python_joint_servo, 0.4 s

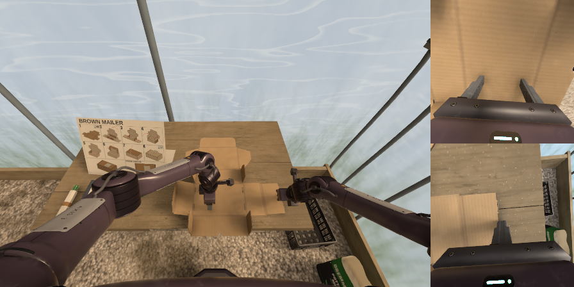R joints 35 54 -74 82 -33 -28 96, 475 -322 836, 31 -2 -95, 0 -100 2, 0. L joints 52 5 -87 48 -62 -27 36, 470 23 829, 0 1 -100, -100 -1 0, 80. Torso joints 916. Base. Head 0 49. Camera 128 -4 1624, 65 0 -76, 0 -100 0
right.servo_j([0.615, 0.944, -1.299, 1.422, -0.583, -0.497, 1.675])
right.gripper.move(0.000)
left.servo_j([0.912, 0.081, -1.526, 0.832, -1.088, -0.463, 0.632])
left.gripper.move(0.080)
torso.move(0.916)
base.move(0.000, 0.000, 0.000)
head.move(0.000, 0.861)

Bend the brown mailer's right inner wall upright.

right.servo_j([0.635, 0.978, -1.258, 1.530, -0.674, -0.523, 1.738])
left.servo_j([0.902, 0.062, -1.535, 0.786, -1.057, -0.445, 0.603])
torso.move(0.915)
